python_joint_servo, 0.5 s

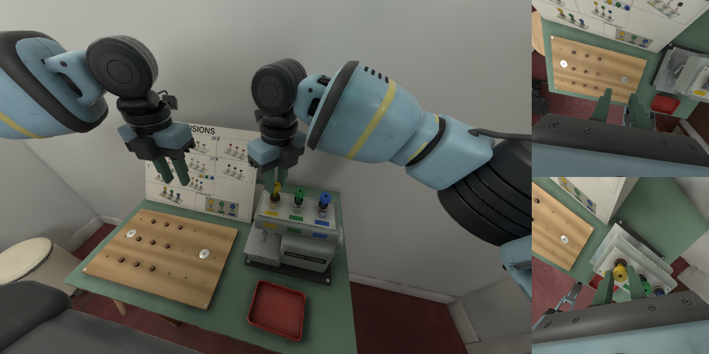R joints 124 -1 -79 75 92 -102 -154, 499 65 220, 0 0 -100, 77 -64 0, 24. L joints 137 58 -89 115 106 -101 59, 440 275 248, -1 0 -100, 1 -100 0, 31. Torso joints 387. Base. Head 13 41. Camera 203 19 505, 73 17 -66, 23 -97 0
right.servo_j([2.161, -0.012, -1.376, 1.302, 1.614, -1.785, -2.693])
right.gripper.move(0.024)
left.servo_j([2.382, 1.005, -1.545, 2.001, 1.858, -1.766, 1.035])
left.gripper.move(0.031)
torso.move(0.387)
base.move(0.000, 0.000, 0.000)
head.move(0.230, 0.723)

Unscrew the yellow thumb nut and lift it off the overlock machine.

right.servo_j([2.176, -0.007, -1.397, 1.306, 1.635, -1.766, -2.465])
right.gripper.move(0.039)
left.servo_j([2.385, 1.005, -1.543, 2.001, 1.860, -1.768, 1.036])
head.move(0.228, 0.723)
